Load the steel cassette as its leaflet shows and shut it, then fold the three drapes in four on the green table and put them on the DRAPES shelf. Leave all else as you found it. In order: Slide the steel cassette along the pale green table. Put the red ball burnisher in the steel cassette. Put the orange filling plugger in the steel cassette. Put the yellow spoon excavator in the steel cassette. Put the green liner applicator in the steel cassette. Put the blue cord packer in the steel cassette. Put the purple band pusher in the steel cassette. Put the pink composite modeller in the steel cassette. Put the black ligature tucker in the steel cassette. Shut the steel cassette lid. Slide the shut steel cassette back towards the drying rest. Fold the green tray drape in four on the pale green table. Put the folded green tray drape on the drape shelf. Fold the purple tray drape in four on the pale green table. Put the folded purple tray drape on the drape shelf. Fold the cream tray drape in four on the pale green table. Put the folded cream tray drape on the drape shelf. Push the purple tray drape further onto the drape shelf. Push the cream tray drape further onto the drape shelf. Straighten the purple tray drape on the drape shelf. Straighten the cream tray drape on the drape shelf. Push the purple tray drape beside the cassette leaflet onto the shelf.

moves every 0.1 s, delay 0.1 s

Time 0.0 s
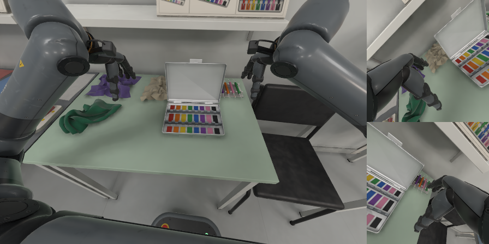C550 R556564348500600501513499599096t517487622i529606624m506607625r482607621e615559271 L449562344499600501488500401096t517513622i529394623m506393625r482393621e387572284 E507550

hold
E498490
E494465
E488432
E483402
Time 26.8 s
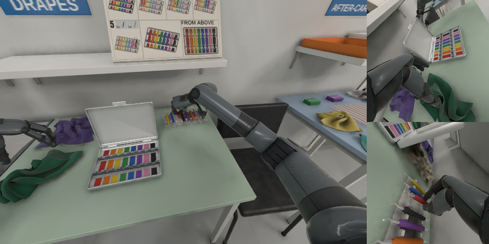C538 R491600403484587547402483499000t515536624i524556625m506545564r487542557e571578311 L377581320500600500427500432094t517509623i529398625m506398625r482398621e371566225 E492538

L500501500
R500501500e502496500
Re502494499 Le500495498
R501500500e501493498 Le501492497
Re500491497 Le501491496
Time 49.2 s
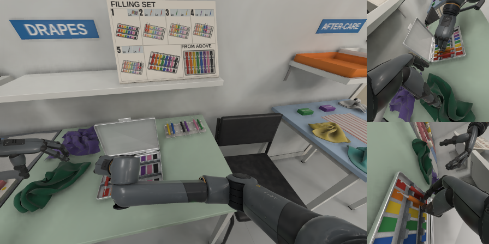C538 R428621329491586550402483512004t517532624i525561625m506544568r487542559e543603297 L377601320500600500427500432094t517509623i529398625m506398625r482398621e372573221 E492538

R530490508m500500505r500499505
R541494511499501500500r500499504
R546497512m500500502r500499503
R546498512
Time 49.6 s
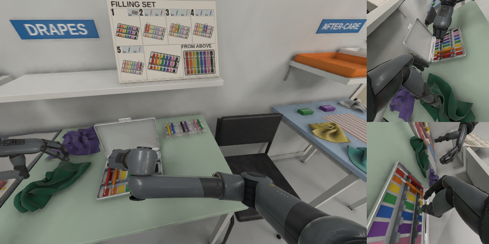C538 R442617333491586550402482513005t517531624i525562625m506544574r487541565e554603298 L377601320500600500427500432094t517509623i529398625m506398625r482398621e372573221 E492538

R546498512
R546498512r500500501
R547498512
R547498512
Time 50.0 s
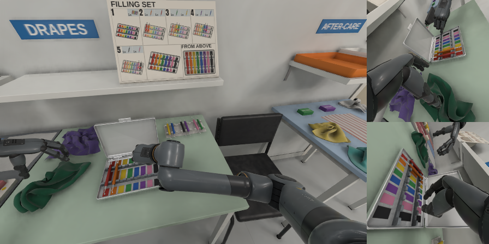C538 R462616338491586550402482513005t517531624i525562625m506544574r487540566e572602295 L377601320500600500427500432094t517509623i529398625m506398625r482398621e372573221 E492538

R546498513
R543499517
R536500526499499500500
R529500536499497500500
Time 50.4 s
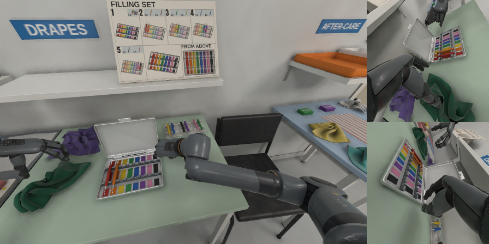C538 R481615345491586550402483513005t517531624i525562625m506544574r487540567e590596290 L377601320500600500427500432094t517509623i529398625m506398625r482398621e372573221 E492538

R523500542500497500500
R518501545500497500500
R508503545
R497503546500499500500
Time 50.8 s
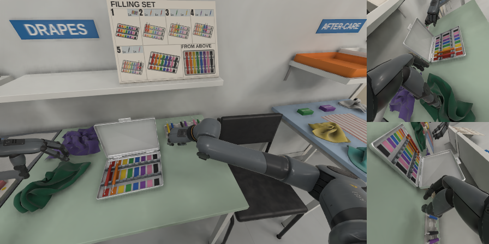C538 R491615363489587549402482508005t517531624i525562625m506544574r487540567e596586292 L377601320500600500427500432094t517509623i529398625m506398625r482398621e372573221 E492538

R486504544
R480504542
R479506541
R480507541
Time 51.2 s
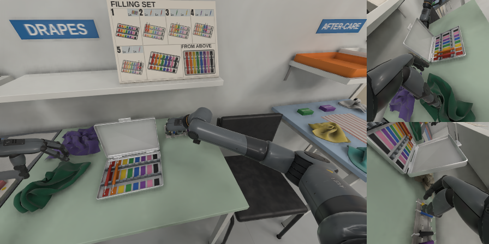C538 R485617382488587548402482507005t517531624i525562625m506544574r487540567e586583302 L377601320500600500427500432094t517509623i529398625m506398625r482398621e372573221 E492538

R484508536
R489510530
R493508522
R495506515
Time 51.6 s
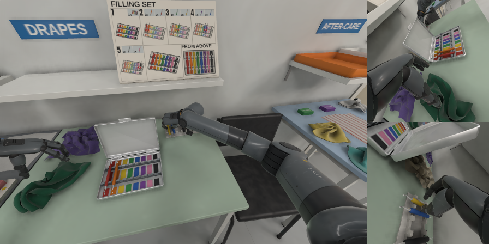C538 R479621397488587548402482507005t517531624i525562625m506544574r487540567e571581309 L377601320500600500427500432094t517509623i529398625m506398625r482398621e372573221 E492538

R497504508
hold
hold
hold
R500501499t500502500i500499500
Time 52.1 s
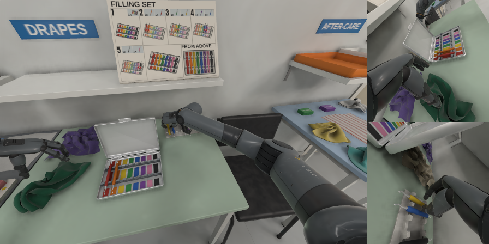C538 R477622400488587548402482507005t517531624i525562625m506544574r487540567e566580311 L377601320500600500427500432094t517509623i529398625m506398625r482398621e372573221 E492538

R500504499t501506498i500495498m500500499r500500498
R500506500t500502500i500499500m500500501r500500499
R500506500t501504499i500496499m500500499
R499505500t500506498i499494498m500500497r500500497
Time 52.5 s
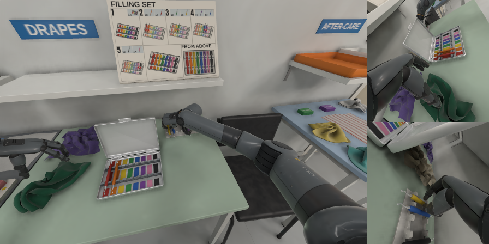C538 R477624400488587548402482507000t517535623i525559624m506543575r487540566e566581311 L377601320500600500427500432094t517509623i529398625m506398625r482398621e372573221 E492538

R500505499t500498501i500501501m500500499r500500499
R500504499m500500502r500500502
Rt500494502i501505502r500500503
R500502500
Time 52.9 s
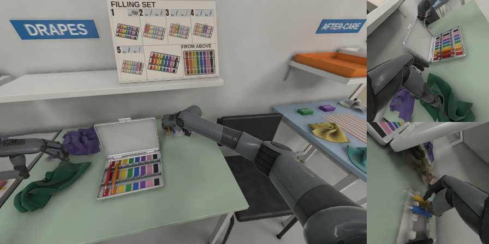C538 R477626400488587548402482507001t517534624i525559625m506543574r487540566e566582310 L377601320500600500427500432094t517509623i529398625m506398625r482398621e372573221 E492538

Rt500499500i500501500
Ri500499500
Rt500503500i500498500
Rt500506500i500494500
Ri500494500
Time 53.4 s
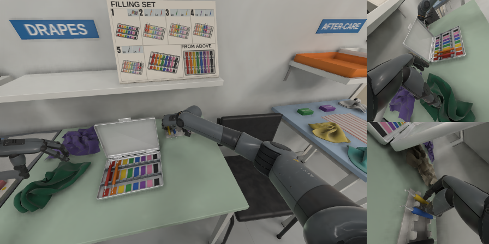C538 R477626400488587548402482507002t517533624i525560625m506544575r487540567e566582310 L377601320500600500427500432094t517509623i529398625m506398625r482398621e372573221 E492538

Rt500502499i500497499
Rt501505498i500494497m500500499r500500499
Rt501509497i499491496m500500497r500500497
Rt502512496i499489496
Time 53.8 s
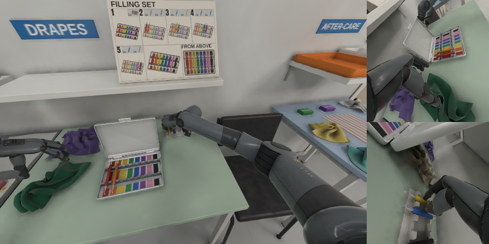C538 R477626400488587548402482507000t516535624i524558625m506544575r487540566e566582310 L377601320500600500427500432094t517509623i529398625m506398625r482398621e372573221 E492538

Rm500500497r500500497
Rm500500497r500500497
Rm500500497r500500497
Rm500500497r500500497
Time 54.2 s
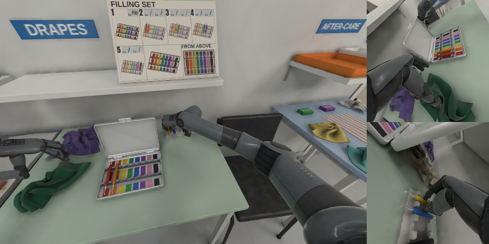C538 R477626400488587548402482507000t516536623i524558625m506544571r487540562e566582310 L377601320500600500427500432094t517509623i529398625m506398625r482398621e372573221 E492538

hold
R500498500m500500497r500500497
R500495500
R500492500
R500491500i499489496m500500497r500501499
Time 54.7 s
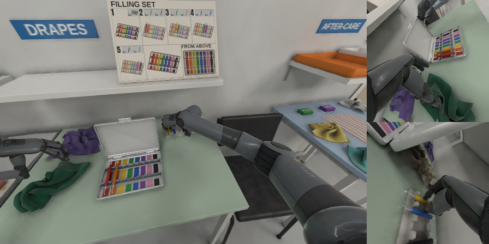C538 R477625400488587548402482507000t516536623i524558625m506544567r487540559e566582310 L377601320500600500427500432094t517509623i529398625m506398625r482398621e372573221 E492538

R500489499
R501487497
R506487490t503510497m500501499r500501499
R510490480e524499494
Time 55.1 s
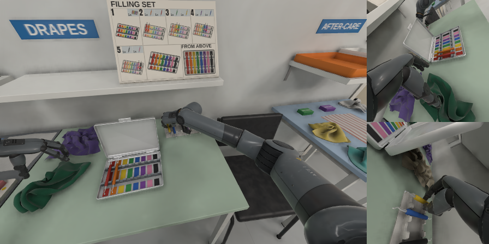C538 R477621399488587548402482507000t516536623i524558625m506544564r487541558e567580311 L377601320500600500427500432094t517509623i529398625m506398625r482398621e372573221 E492538

R515494471e532502489
R518496463e536505483
R520496460499501500500e536506480
R520496459e535505478
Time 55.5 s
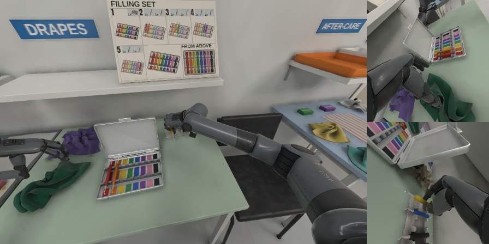C538 R483617388488587549402482507000t516536623i524557625m506545564r487542557e580581306 L377601320500600500427500432094t517509623i529398625m506398625r482398621e372573221 E492538

R516498457e531505478
R510498456500500500500e526505479
R504498455
R499499455
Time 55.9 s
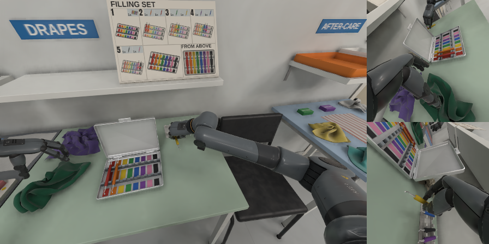C538 R490616369489587549402482509000t516536623i524557625m506545564r487542557e594583296 L377601320500600500427500432094t517509623i529398625m506398625r482398621e372573221 E492538

R496499455
R495499455
R486499461
R474500469
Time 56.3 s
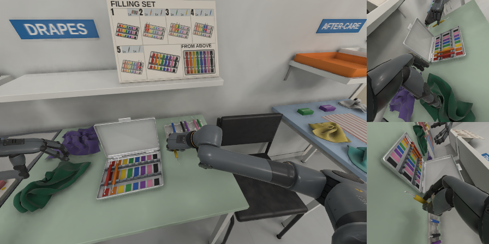C538 R489615349489587549402482509000t516536623i524557625m506545564r487542557e599588288 L377601320500600500427500432094t517509623i529398625m506398625r482398621e372573221 E492538

R463501478
R458502485
R456502488
R456501489
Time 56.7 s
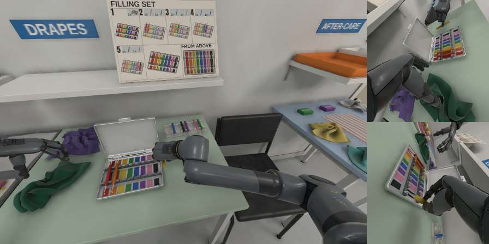C538 R475616339489587549402483509000t516536623i524557625m506545564r487542557e588596291 L377601320500600500427500432094t517509623i529398625m506398625r482398621e372573221 E492538

R456500489
R456501489
R456502489
R456503489
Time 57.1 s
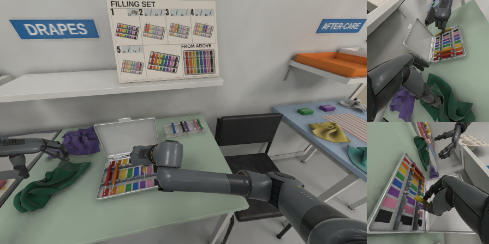C538 R455616335489587548402483509000t516536623i524557625m506545564r487542557e570601297 L377601320500600500427500432094t517509623i529398625m506398625r482398621e372573221 E492538

R462507491
R469509494
R477510496
R484508498
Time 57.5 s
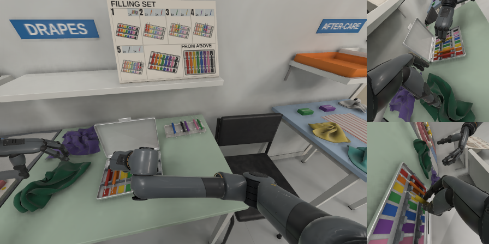C538 R439619331490587548402483509000t516536623i524557625m506545564r487542557e554603298 L377601320500600500427500432094t517509623i529398625m506398625r482398621e372573221 E492538

R491505499
hold
Rt504510497i499488495r500501500
hold
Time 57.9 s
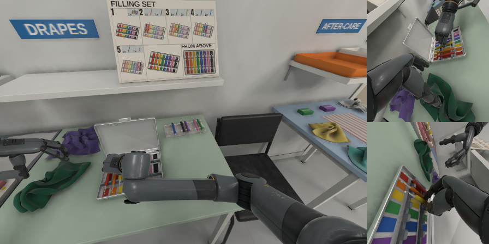C538 R434622330489587548402483509000t516536623i524557625m506545564r487542557e550603298 L377601320500600500427500432094t517509623i529398625m506398625r482398621e372573221 E492538

hold
R501501499500501500500
R501503498500503500500
R501504497500504501500
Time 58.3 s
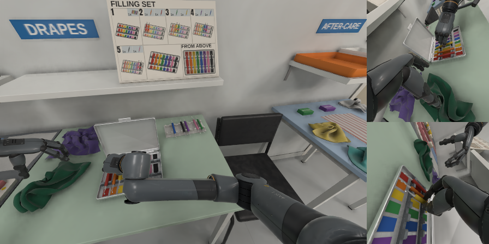C538 R434622330489587548402483510000t517536623i524557625m506545564r486543557e550603297 L377601320500600500427500432094t517509623i529398625m506398625r482398621e372573221 E492538

R501505498
R500506499
R500506500
R500505500
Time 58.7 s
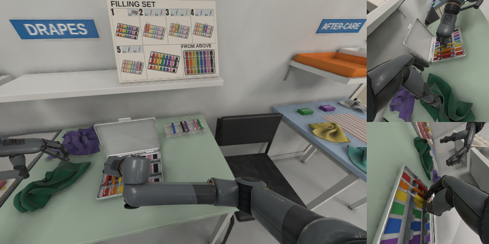C538 R434624330490587549403482513000t517536623i524557625m506545564r486543557e549605296 L377601320500600500427500432094t517509623i529398625m506398625r482398621e372573221 E492538

R500504500
R501503500
R501503500
R500503500
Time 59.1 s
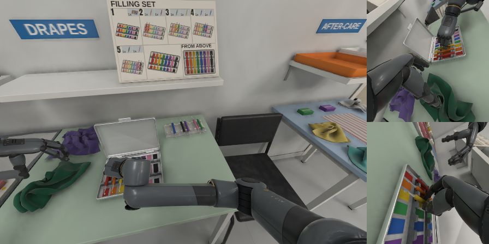C538 R434626330490587549403482513000t517536623i524557625m506545564r486543557e550606295 L377601320500600500427500432094t517509623i529398625m506398625r482398621e372573221 E492538

hold
R500500500
hold
hold
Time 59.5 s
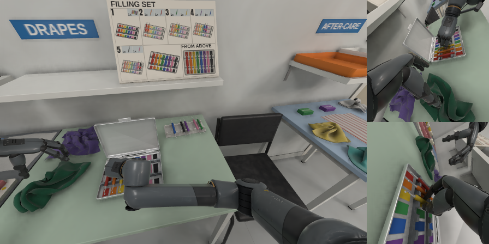C538 R434626330490587549403482513000t517536623i524557625m506545564r486543557e550606295 L377601320500600500427500432094t517509623i529398625m506398625r482398621e372573221 E492538

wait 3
Rt502510497i499490496
R501500500t501504499i499496499
Rt500499500i500501500
hold
Rt500498500i500501500
Rt500498500i500502500
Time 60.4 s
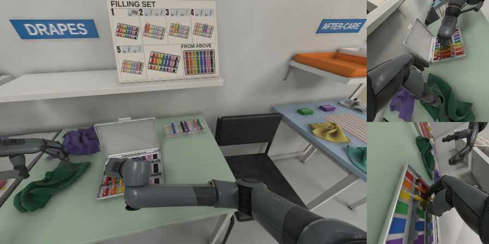C538 R434626330490587549403482513001t516534624i525559625m506545564r486543557e550606295 L377601320500600500427500432094t517509623i529398625m506398625r482398621e372573221 E492538

Rt500497500
Ri500502500
Rt501499500
hold
Rm500500502r500499501
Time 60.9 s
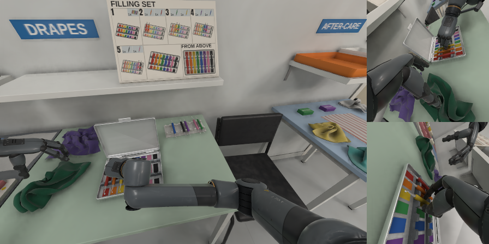C538 R434626330490587549403482513005t516531624i525561625m506545564r486543557e550606295 L377601320500600500427500432094t517509623i529398625m506398625r482398621e372573221 E492538

hold
hold
R500496500r500500501
R500492500
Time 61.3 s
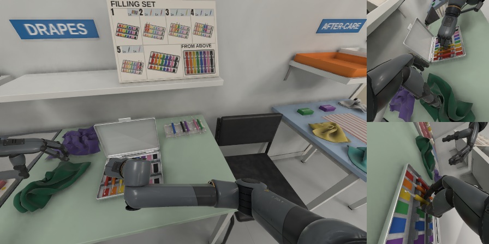C538 R434626330490587549403482513005t517532624i525561625m506545565r487542558e550606295 L377601320500600500427500432094t517509623i529398625m506398625r482398621e372573221 E492538

R500488500m500499503r500499504
R502485500m500500505r500499505
R509484502m500499507r500499505
R518485505m500500506r500499505
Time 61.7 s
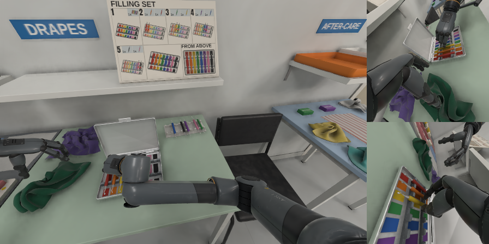C538 R435621330490587549403482513005t517532624i525561625m506544569r487541562e550605296 L377601320500600500427500432094t517509623i529398625m506398625r482398621e372573221 E492538

R531489509
R543494513500500499500m500500502
R549496514r500500501
R549496514m500500501
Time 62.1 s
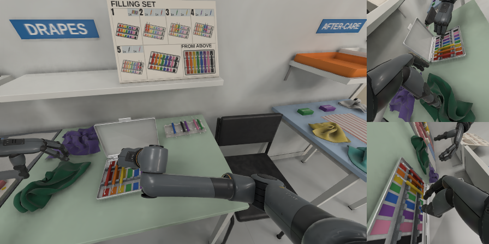C538 R450616334491587549402482513004t517532624i525561625m506544574r487540566e561603297 L377601320500600500427500432094t517509623i529398625m506398625r482398621e372573221 E492538

R549497514
R548497514
R548497515
R548497516
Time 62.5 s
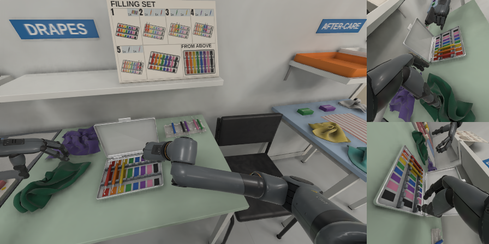C538 R471615340490587549402482513005t517532624i525561625m506544575r487540566e581600293 L377601320500600500427500432094t517509623i529398625m506398625r482398621e372573221 E492538

R546498520
R543500525
R541500529
R540500531
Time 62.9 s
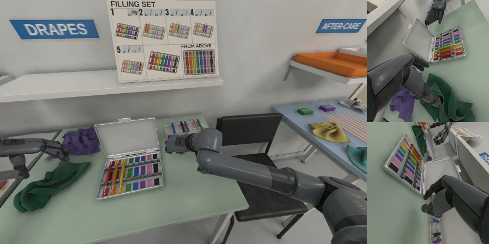C538 R491614349491587549402482512005t517532624i525561625m506544575r487540566e598591287 L377601320500600500427500432094t517509623i529398625m506398625r482398621e372573221 E492538

R540500532
R540500532
R539501533500499499500
R537501535
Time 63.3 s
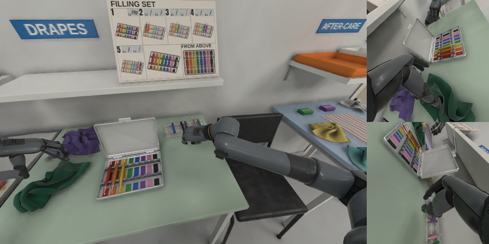C538 R508614363491587549402483512005t517532624i525561625m506544575r487540566e607580284 L377601320500600500427500432094t517509623i529398625m506398625r482398621e372573221 E492538

R529502540
R522503545
R517503547
R515504548
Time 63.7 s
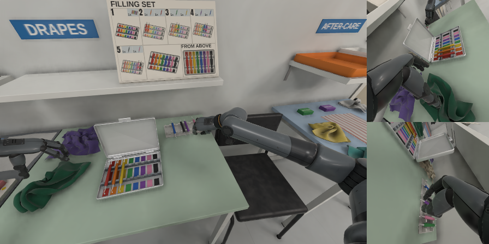C538 R520615381490587549402483511005t517532624i525561625m506544575r487540566e607573288 L377601320500600500427500432094t517509623i529398625m506398625r482398621e372573221 E492538

R513505548
R511505547501501499500
R506507541
R501509534
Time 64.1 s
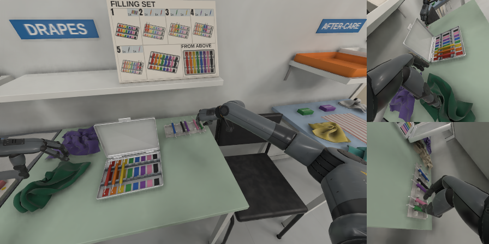C538 R525617402491587549402483511005t517532624i525561625m506544575r487540566e596575298 L377601320500600500427500432094t517509623i529398625m506398625r482398621e372573221 E492538

R498508525
R498506517
R499503509
hold
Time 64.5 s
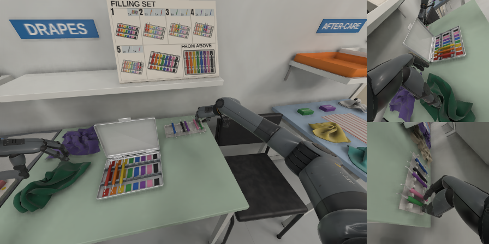C538 R525621412491587549402483512005t517532624i525561625m506544575r487540566e586577305 L377601320500600500427500432094t517509623i529398625m506398625r482398621e372573221 E492538

hold
hold
Rt500501500i500498500
R500502500i500499500
R500504500
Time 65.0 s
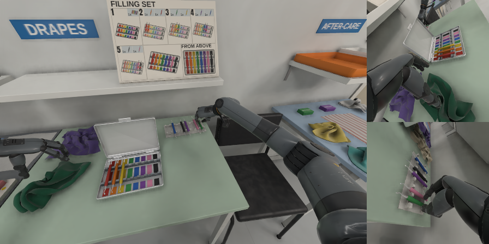C538 R525621412491587549402483512004t517532624i525561625m506544575r487540566e585577305 L377601320500600500427500432094t517509623i529398625m506398625r482398621e372573221 E492538

R500506499
R500506499
R500505500
R500505500
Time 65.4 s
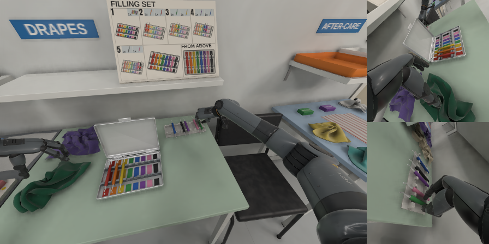C538 R525623412491587549402483512003t517532624i525560625m506544575r487540566e585578305 L377601320500600500427500432094t517509623i529398625m506398625r482398621e372573221 E492538

R500506499
R500506499
R500504500
hold
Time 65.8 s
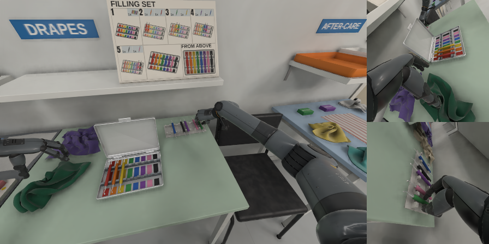C538 R525626412491587549402483512003t517532624i525560625m506544575r487540566e584579305 L377601320500600500427500432094t517509623i529398625m506398625r482398621e372573221 E492538

hold
hold
Rt499505500i499494500
hold
Rt500505500i500493500
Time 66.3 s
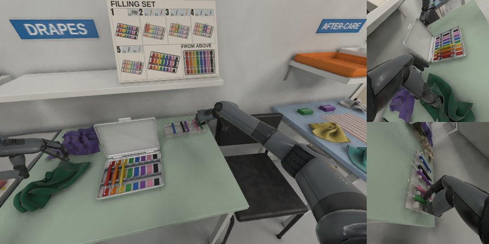C538 R525626412491587549402483512001t517534624i525559626m506544575r487540566e584579305 L377601320500600500427500432094t517509623i529398625m506398625r482398621e372573221 E492538

Rt501503499i500496498
Rt502507497i500492496m500500498r500500498
Rt502511496i499489494m500500497r500500497
Ri499489496
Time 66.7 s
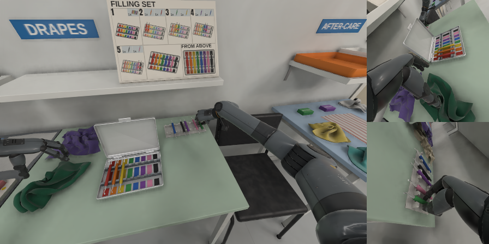C538 R525626412491587549402483512000t516535624i524557625m506544574r487540565e584579305 L377601320500600500427500432094t517509623i529398625m506398625r482398621e372573221 E492538

Rm500500497r500500497
Rm500500497r500500497
Rm500500497
Rt503510497m500500497r500500497
R500498500
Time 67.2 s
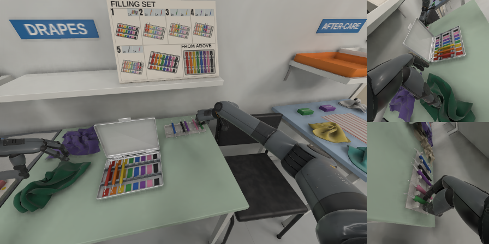C538 R525626412491587549402483512000t516535623i524557625m506544570r487540561e584579305 L377601320500600500427500432094t517509623i529398625m506398625r482398621e372573221 E492538

R500496500m500500497r500501497
R500493500
R500491500m500500497r500501498
R500489499
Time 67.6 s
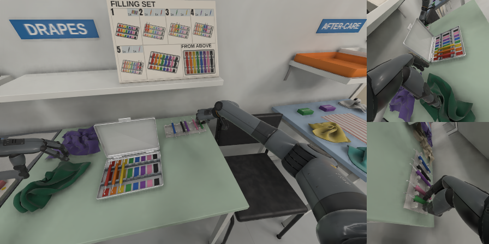C538 R525624412491587549402483512000t516535623i524557625m506544566r487541558e584578305 L377601320500600500427500432094t517509623i529398625m506398625r482398621e372573221 E492538

R499488497
R498488491m500501498r500501499e512493496
R495490480
R492493469
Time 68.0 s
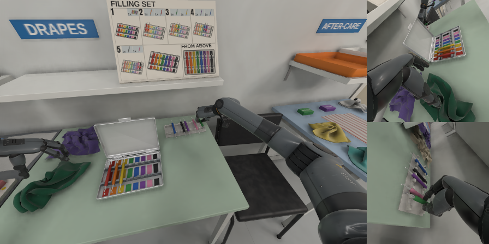C538 R524619410491586549402483512000t516535623i524557625m506544564r487542557e587576304 L377601320500600500427500432094t517509623i529398625m506398625r482398621e372573221 E492538

R490496460
R488496456499500501500
R487497455
R487497455
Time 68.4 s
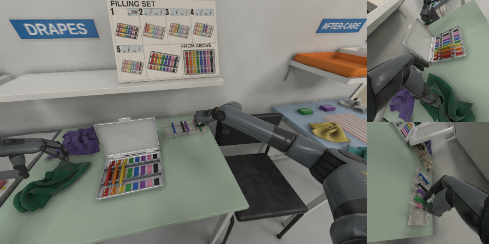C538 R520617394491587549402483512000t516535623i524557625m506545563r486543556e599575296 L377601320500600500427500432094t517509623i529398625m506398625r482398621e372573221 E492538

R487498455
R483498457
R477498460
R473498463
